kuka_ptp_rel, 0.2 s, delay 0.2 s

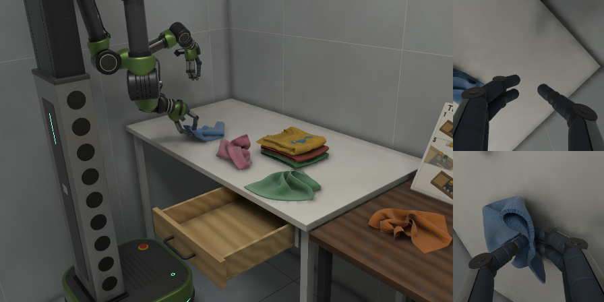R joints -62 -13 83 -77 -71 -71, 381 -24 825, 52 -8 -85, -81 25 -52, 2, tips 0 -8 142, 12 11 145, -12 11 146. L joints -9 3 106 -29 -69 -138, 564 200 993, 16 2 -99, 85 51 15, 26, tips 0 22 145, 12 -21 147, -12 -21 147. Torso joints 760. Base. Camera -584 -1572 1479, 55 74 -38, 79 -61 -5

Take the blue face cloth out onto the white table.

R: PTP_REL {A1 -0.63, A2 -0.03, A3 -0.40, A4 0.05, A5 -0.47, A6 0.58}
R: GRIP(0.0)
R: SET_thumb({thumb_x 0.0, thumb_y -11.7, thumb_z 6.2})
R: SET_index({index_x 0.0, index_y 9.3, index_z 3.7})
R: SET_middle({middle_x 0.0, middle_y 9.1, middle_z 3.9})
L: GRIP(25.9)
